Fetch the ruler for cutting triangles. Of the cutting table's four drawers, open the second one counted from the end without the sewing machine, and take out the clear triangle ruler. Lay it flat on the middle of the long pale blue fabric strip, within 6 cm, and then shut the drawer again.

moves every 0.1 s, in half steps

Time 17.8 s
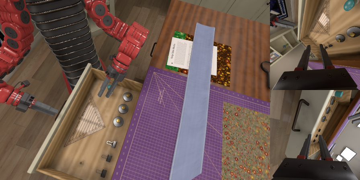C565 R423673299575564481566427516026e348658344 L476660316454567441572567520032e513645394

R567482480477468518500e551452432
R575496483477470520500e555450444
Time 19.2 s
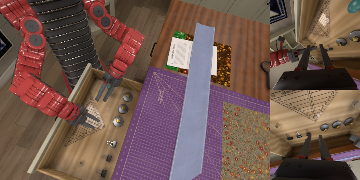C565 R469682288544589491553483583026e404640324 L471670313454567441572567520032e508651394

R534586506491470530500 L458596480
R528594508494470532500 L464598487
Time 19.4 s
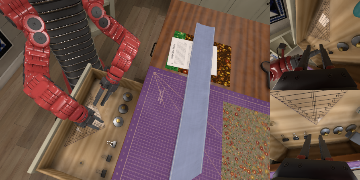C565 R473690289537593493546489588026e413641325 L468679311454567441572567520032e504656395

R523594507494472532500 L473594490499500498500e467546509
R518580509494476527500 L482578496
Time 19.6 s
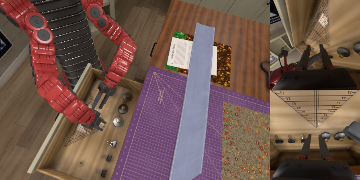C565 R475698289528596495538494592026e422642328 L465688309454567442572567519032e501661395

R511562507494482521500 L489556497
R503532503 L494530500
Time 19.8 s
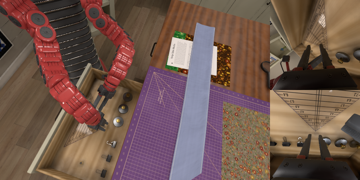C565 R477705290522598495532497595026e429643330 L464694309454567442572567519032e499664396

hold
R496502499
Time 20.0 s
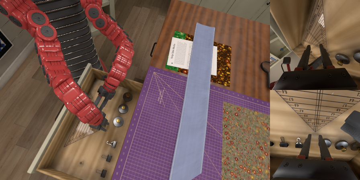C565 R477706290520598495530499595026e430644331 L463696309454567441572567519032e498665397

hold
hold
